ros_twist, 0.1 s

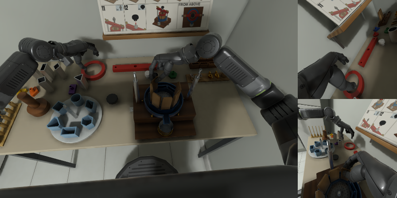R 431 -59 182, -31 40 -86, 70 71 8, 4, tips 16 38 124, 24 57 125, 7 57 125, -10 43 56, -22 42 51. L 588 229 150, 21 -15 -97, -79 56 -25, 70, tips 15 -4 124, 23 -89 125, 6 -89 125, -10 -41 65, -22 -39 59. Base. Head -4 57. Camera 75 -5 625, 51 -4 -86, -8 -100 0

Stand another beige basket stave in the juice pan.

right_twist: {linear: {x: 0.001, y: 0.006, z: 0.002}, angular: {x: 0.00, y: 0.00, z: 0.00}}
right_gripper: {position: 0.000}
right_thumb: {thumb_x: -0.013, thumb_y: -0.140, thumb_z: 0.050}
right_index: {index_x: 0.012, index_y: 0.068, index_z: 0.018}
right_middle: {middle_x: 0.010, middle_y: 0.079, middle_z: 0.036}
right_ring: {ring_x: 0.000, ring_y: 0.000, ring_z: 0.000}
right_little: {little_x: 0.000, little_y: 0.000, little_z: 0.000}
left_twist: {linear: {x: 0.000, y: 0.000, z: 0.000}, angular: {x: 0.00, y: 0.00, z: 0.00}}
left_gripper: {position: 0.070}
left_thumb: {thumb_x: 0.000, thumb_y: 0.000, thumb_z: 0.000}
left_index: {index_x: 0.000, index_y: 0.000, index_z: 0.000}
left_middle: {middle_x: 0.000, middle_y: 0.000, middle_z: 0.000}
left_ring: {ring_x: 0.000, ring_y: 0.000, ring_z: 0.000}
left_little: {little_x: 0.000, little_y: 0.000, little_z: 0.000}
cmd_vel: {linear: {x: 0.000, y: 0.000}, angular: {z: 0.00}}
head: {pan: 0.00, tilt: 0.00}
